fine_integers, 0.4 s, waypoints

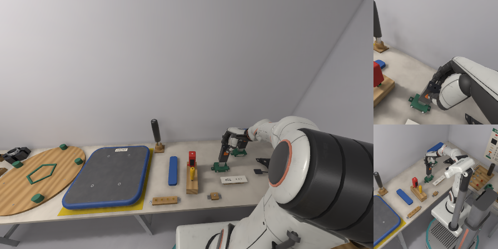R 532 -134 974, 0 19 -98, 100 0 0, 25, tips 22 44 176, 34 90 178, 10 91 177, -14 61 80, -31 60 72. Base. Camera 27 150 1566, 79 -5 -62, -7 -100 0
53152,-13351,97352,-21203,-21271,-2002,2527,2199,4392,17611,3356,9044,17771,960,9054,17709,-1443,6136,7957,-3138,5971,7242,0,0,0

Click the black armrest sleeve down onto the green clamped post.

53046,-13353,95653,-21228,-21270,-1976,1082,2739,8544,15912,3081,6932,17010,813,7056,16834,-1461,6172,7899,-3041,5927,7212,-24,6,2
